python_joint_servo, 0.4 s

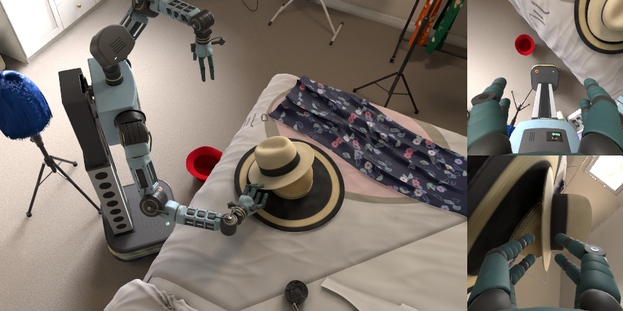R joints -3 38 26 74 -64 65 60, 519 -458 946, 82 56 -14, -22 52 82, 30, tips 19 -23 131, 19 23 131, -19 23 131, -19 -23 131. L joints 142 9 -109 75 -39 97 -30, 412 -1 1264, 0 0 -100, 0 -100 0, 112, tips 19 66 131, 19 -66 131, -19 -66 131, -19 66 131. Torso joints 726. Camera 71 -1253 2389, 22 56 -80, 95 -32 4
right.servo_j([-0.060, 0.655, 0.462, 1.299, -1.115, 1.132, 1.042])
right.gripper.move(0.030)
right.move_thumb(0.019, -0.023, 0.131)
right.move_index(0.019, 0.023, 0.131)
right.move_middle(-0.019, 0.023, 0.131)
right.move_ring(-0.019, -0.023, 0.131)
left.servo_j([2.483, 0.153, -1.903, 1.304, -0.672, 1.695, -0.520])
left.gripper.move(0.112)
left.move_thumb(0.019, 0.066, 0.131)
left.move_index(0.019, -0.066, 0.131)
left.move_middle(-0.019, -0.066, 0.131)
left.move_ring(-0.019, 0.066, 0.131)
torso.move(0.726)

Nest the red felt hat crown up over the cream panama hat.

right.servo_j([-0.043, 0.652, 0.440, 1.298, -1.125, 1.115, 1.049])
